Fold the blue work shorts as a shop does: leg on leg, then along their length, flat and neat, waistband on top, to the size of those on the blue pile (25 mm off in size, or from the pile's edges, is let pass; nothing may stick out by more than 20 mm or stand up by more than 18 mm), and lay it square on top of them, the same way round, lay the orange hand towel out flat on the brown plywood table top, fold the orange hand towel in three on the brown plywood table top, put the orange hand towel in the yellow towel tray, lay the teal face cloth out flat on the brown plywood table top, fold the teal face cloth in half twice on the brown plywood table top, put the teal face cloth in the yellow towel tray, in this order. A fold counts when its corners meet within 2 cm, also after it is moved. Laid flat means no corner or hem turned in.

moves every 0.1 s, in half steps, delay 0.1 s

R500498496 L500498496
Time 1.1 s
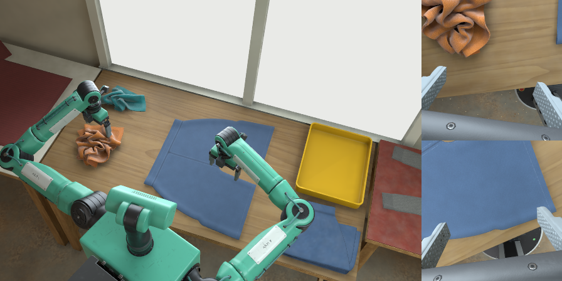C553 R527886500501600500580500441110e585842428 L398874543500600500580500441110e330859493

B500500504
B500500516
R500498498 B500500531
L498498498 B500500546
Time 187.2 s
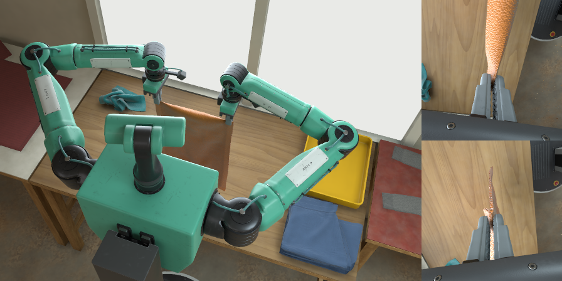C553 R527809498499600498467498406006e607772453 L463809521499600498467498406004e371761521

R494514430498500502500 L494516432498500502500
R494516426496500502500 L494516428496500502500
R494516422e517506477 L494516422494500502500e508500504
R492518418496500502500e517506477 L494518418e512496504
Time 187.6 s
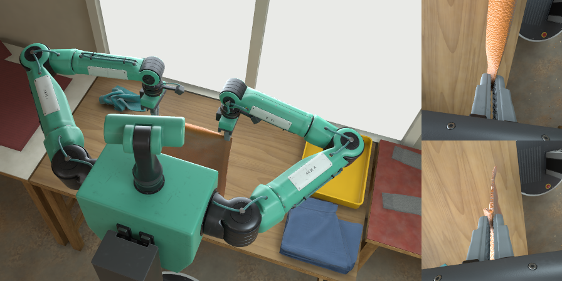C553 R525813484499600496467496406006e611774448 L462813506499600496467496406004e371761522

R492520416496500502500e517510475 L492520416496502502500
R492522418494500502500 L492522418496502502500
R494524428 L494524426494500502500
R494528440494500500500 L494528438494500502500
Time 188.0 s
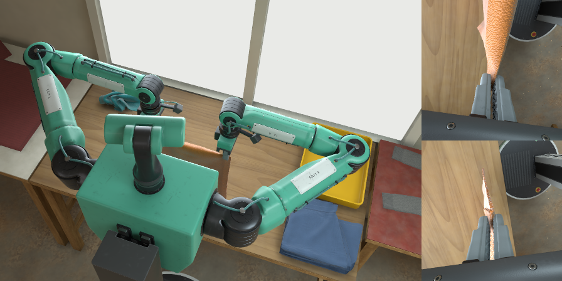C553 R524818467497600493467493406006e614776444 L461818489497600494467493406004e376762523

R495532456 L497532456
R497538472496500502500 L497538474496500500500
R500550490 L500548492
R502560504 L502560502
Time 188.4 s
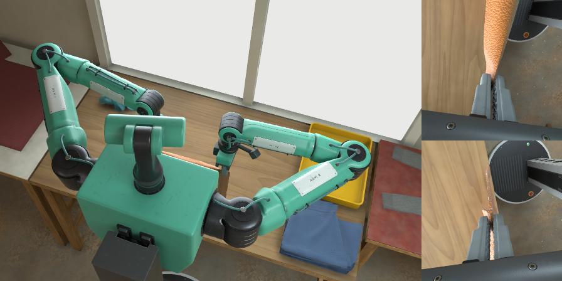C553 R524826459496599490467490406006e615782442 L460826481497599491467490406004e378767525

R504562514 L504562512
R509558520e500528492 L507558520
R513550530502500498500 L511550530502500498500
R515544540504500498500 L513544540504500498500e500518500
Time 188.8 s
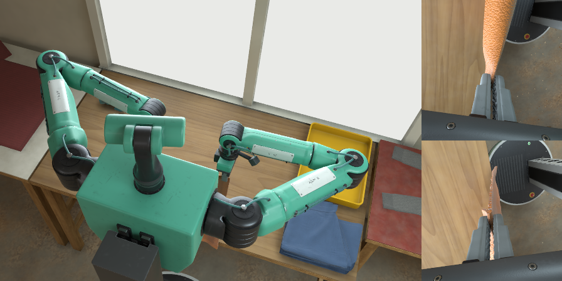C553 R525839463497599490467489406006e615789440 L462839485497599490467490406004e379775526

R517540548504500498500 L517538550
R520538553504500498500 L520536553504502500500
R522536555504500500500 L522536555504500500500
R522536557506500500500 L522538557504500498500
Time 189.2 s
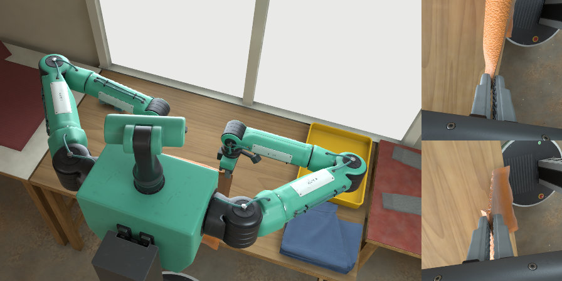C553 R529848474498600492467492406006e615792440 L466847496497600493467492406004e380779526

R522538553 L520538555504500498500
R517540550504500498500 L517540550504500498500
R515542548504500498500 L517542548504500498500
R517542546 L517542546
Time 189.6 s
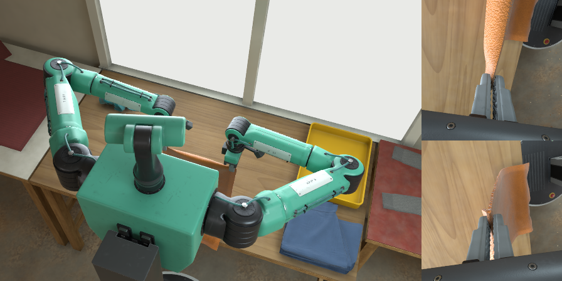C553 R533856486498600495467495406006e614796441 L470856508498600495467495406004e382783527

R517544544504500500500 L517542546504502498500e516518504
R517544544 L515544544e518516503
R517544544504500498500 L515544544504500498500e520518503
R515546544504500498500 L515544544
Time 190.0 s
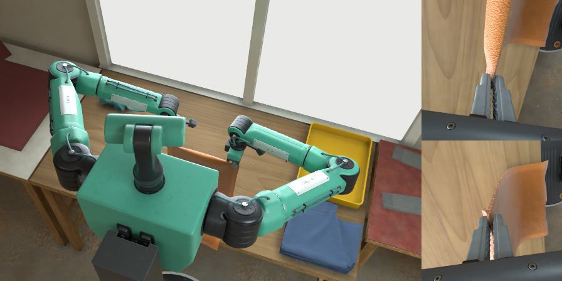C553 R537866496499600497467496406006e612800443 L473866518499600497466497406004e385787527

R515546544504500498500 L517544544504500500500
R515544542 L515544542504500500500
R513540534504500500500e486510514 L513540534504500498500
R511530526 L509530526
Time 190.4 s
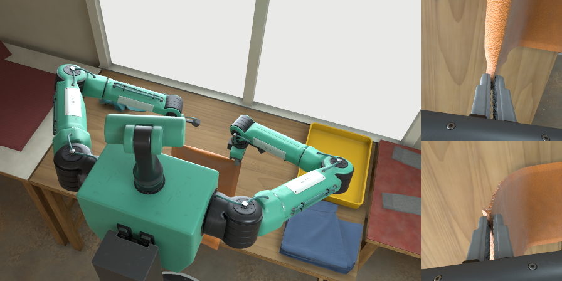C553 R540876505500600498467498406006e609804445 L477876528499600499467499406004e389792528

R507518518 L506520516
R502510508 L504510508
R500504502 L500504504
R500500500
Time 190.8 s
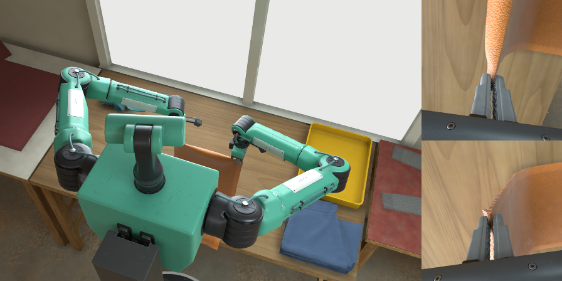C553 R541880509500600499467499406006e608804446 L478880532500600500467500406004e391794528

hold
L500498496502500500500
hold
hold
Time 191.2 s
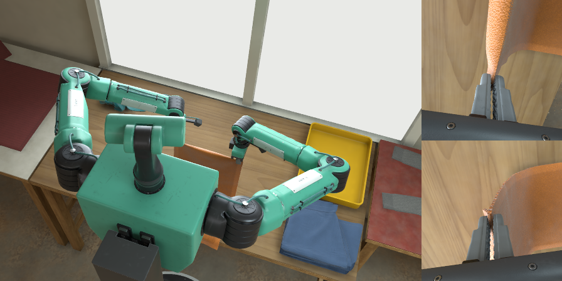C553 R541880509500600500467499406006e608804446 L478880532500600500467500406004e391794528

hold
hold
hold
hold
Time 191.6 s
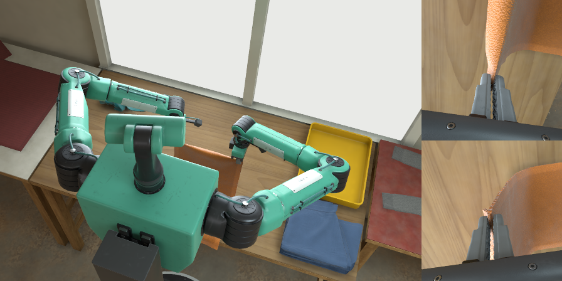C553 R541880509500600500467499406006e608804446 L478880532500600500467500406004e391794528

R498496498e498506502 L498496498e502502502
Re500508502 Le502504502
Re500510502 Le500508502
Re500510502 Le500508502
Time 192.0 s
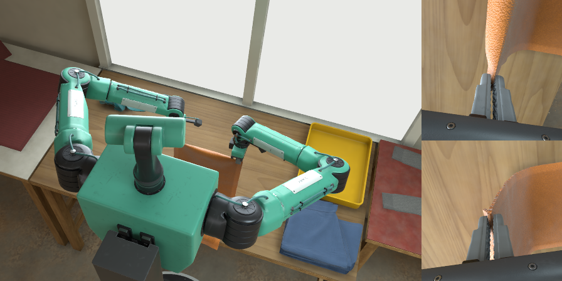C553 R541880509499600500467500406006e608806446 L478880531500600500467500406004e390794528

Re502510502 Le500510502
Re502512504 Le500512502
Re502516502 L500498498e500514502
R500496498e502516502 Le498516502
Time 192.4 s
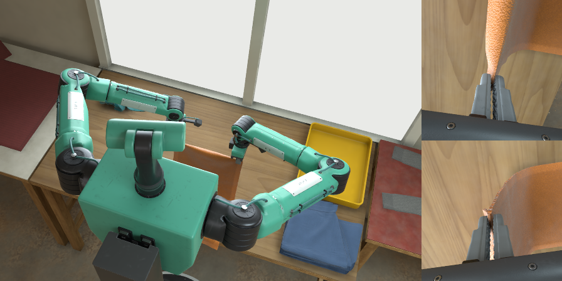C553 R541880509500600500467500406006e609808446 L478880532500600500467500406004e390796528

Re502516502 Le498516502
Re502518504 Le498518502
Re502520504 Le498520502
Re502522504 Le498522500
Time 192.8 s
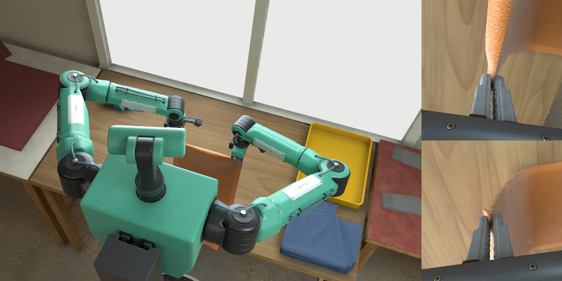C553 R541880509500600500467500406006e610812446 L478880532500600500467500406004e389800528

Re502522504 Le498520500
Re502524504 L500496498e498522500
Re500524504 Le498524500
Re500524504 Le498522500
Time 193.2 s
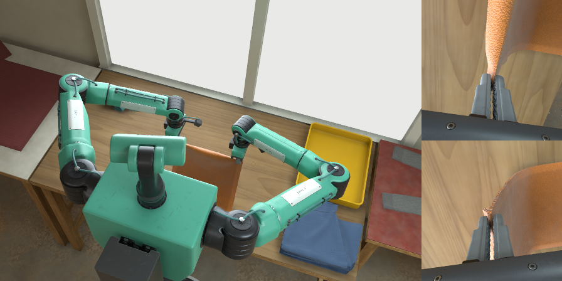C553 R541880509500600500467500406006e611817446 L478880532500600500467500406004e387805528

R498496500e500524504 Le500522500
Re500524504 Le500524500
Re500522504 Le500522500
Re500522504 Le500522500
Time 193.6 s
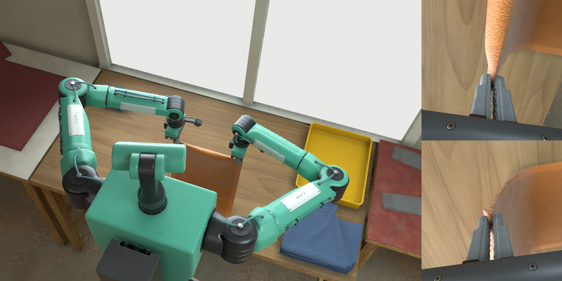C553 R541880509500600500467500406006e611821447 L478880532500600500467500406004e387809528

R500498498e500522504 Le500522500
Re500522504 Le500522500
Re500524504 Le500524500
Re498526504 Le502524498
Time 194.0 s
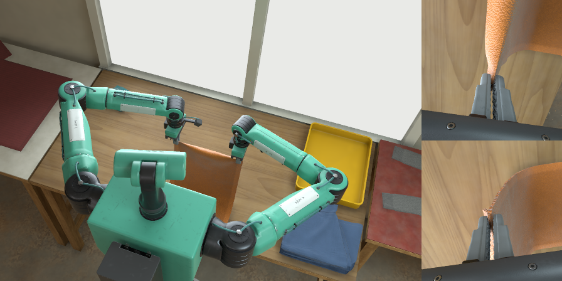C553 R541880509500600500467500406006e611826447 L478880532500600500467500406004e386813528

Re498526504 Le502524498
Re498526504 Le500526498
Re498526504 Le502528498
Re498526504 L498500498e502528498
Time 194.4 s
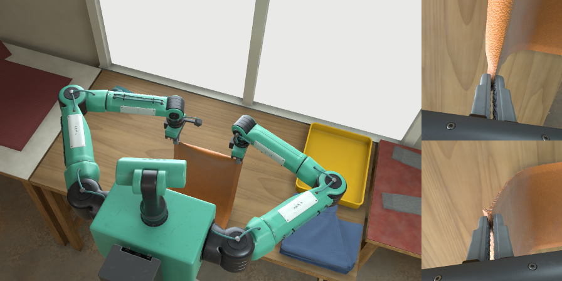C553 R541880509500600500467500406006e611831447 L478880532500600500467500406004e385818527

Re496526506 Le502526498
Re496524506 L500498500e504526498
Re496524504 Le504524498
Re496522504 Le502522498
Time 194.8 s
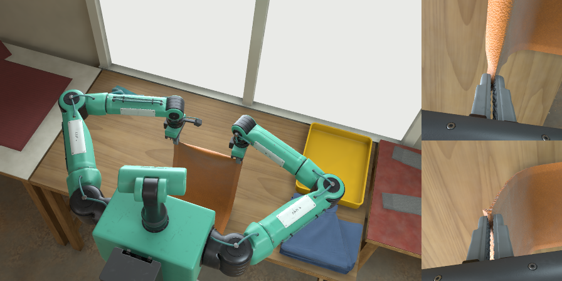C553 R541880509500600500467500406006e611836448 L478880532500600500467500406004e385824527

R500500498e496520504 Le504520500
Re496518504 Le504518500
Re496516504 Le504518500
Re496516504 L498502498e504518500
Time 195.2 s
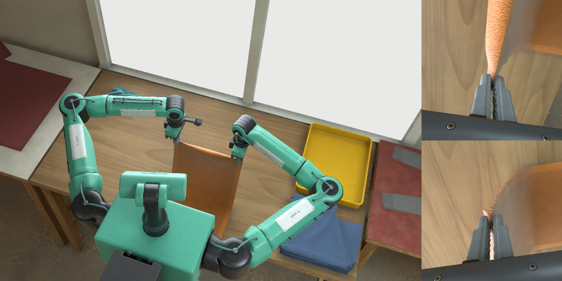C553 R541880509500600500467500406006e611840448 L478880532500600500467500406004e385827526

Re496512504 Le504514500
R498500498e496512504 Le504512500
Re498510502 Le504510500
Re498508502 Le504508500
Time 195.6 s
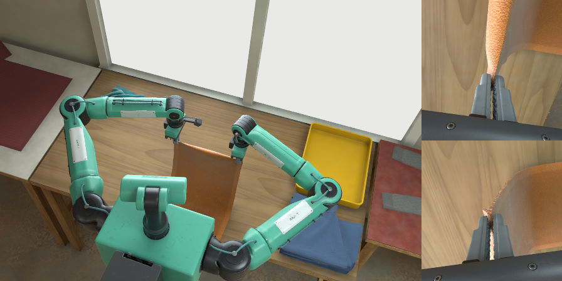C553 R541880509500600500467500406006e610842449 L478880532500600500467500406004e385829526

Re498508502 L500500498e504508500
hold
hold
hold
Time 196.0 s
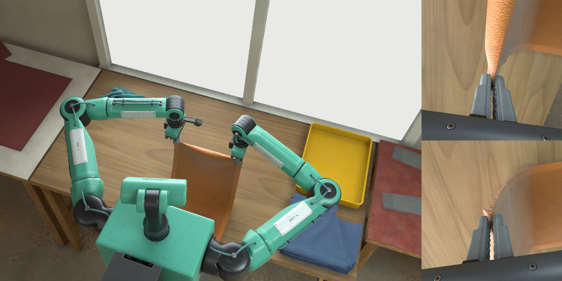C553 R541880509500600500467500406006e610843449 L478880532500600500467500406004e386830526

hold
hold
hold
hold
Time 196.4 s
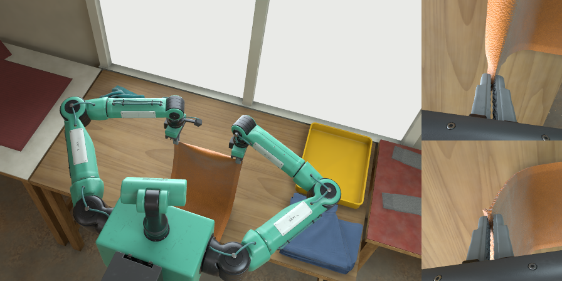C553 R541880509500600500467500406006e610843449 L478880532500600500467500406004e386830526

hold
R502502502 L500502502
R504508508 L502508506
R506516516 L506516514
R509524524 L509524524
R511534534502500500500 L513534534
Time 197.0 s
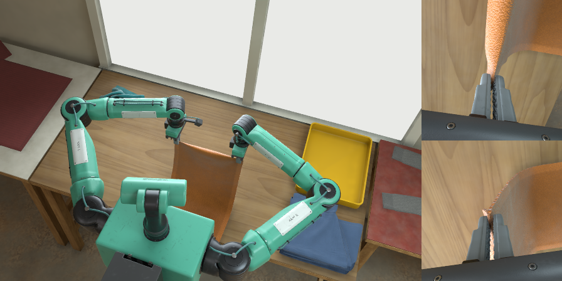C553 R542883512500600499467499406006e610844450 L479883534500600500467500406004e387832527

R515540542 L517540542
R517544546 L517544546
R517544546 L515544546
R515544544 L515544544
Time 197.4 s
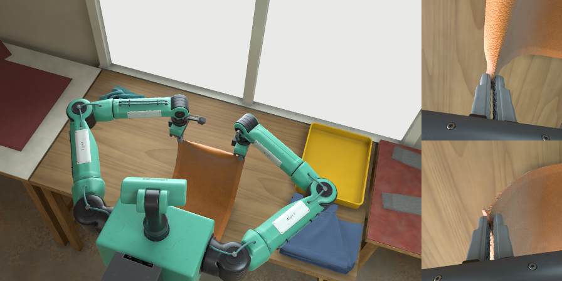C553 R546892521500600500467500406006e608849453 L482892544500600500467500406004e391837529

R515544542 L517544542e528520507
R517544544 L517544544e530520507
R517544544 L517544544e532524507
R517546544 L515544544e534526507
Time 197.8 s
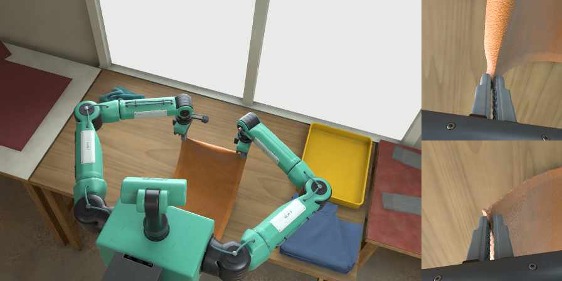C553 R549901531500600500467500406006e604853456 L486901553500600500467500406004e397842530

R515546544 L515544544
R515544544 L515544544
R515544544 L515546544
R517544544 L515546544
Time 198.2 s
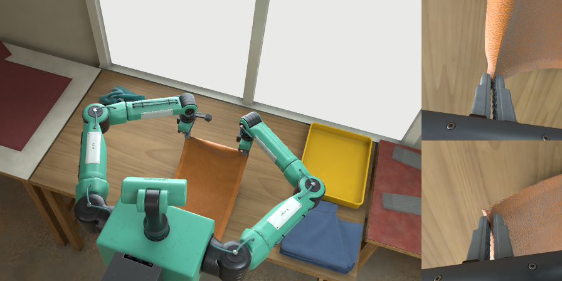C553 R553911541500600500467500406006e600858461 L489912563500600500467500406004e403848531

R517546544 L515546544
R515546544 L517546544
R515546542 L517544542
R515546542 L515546542e550526499
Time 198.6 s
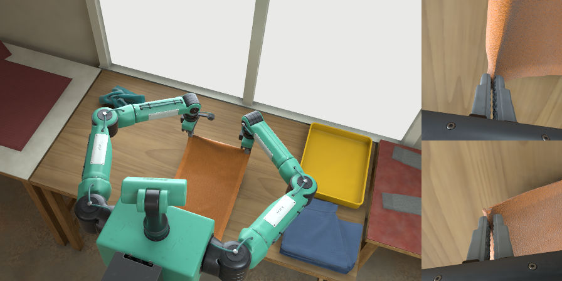C553 R556922551499600500467499406006e593862466 L493922573500600500467500406004e412854531

R517546542 L515546542
R515546540 L515546542
R515546538 L513546540
R513540534502500498500 L513538534
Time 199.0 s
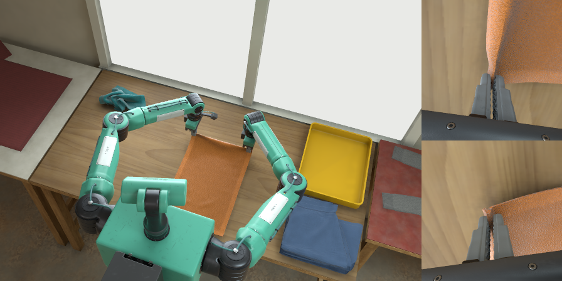C553 R559932560499600500467499406006e585867471 L496932583500600500467500406004e422860530

R509532526 L511530526
R504520516 L506520516
R504510508 L502512508
hold
